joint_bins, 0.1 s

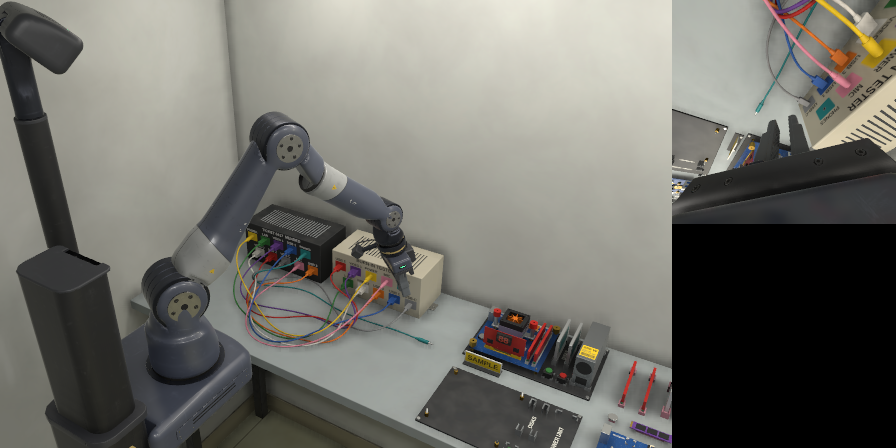R joints 28 46 81 -6 38 19, 536 -274 927, 19 -18 -96, 68 73 0, 16. Torso joints 543. Base. Camera -652 -841 1825, 74 47 -48, 54 -84 -1

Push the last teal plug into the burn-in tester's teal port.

130 130 126 124 130 143 37 128 128 128 128
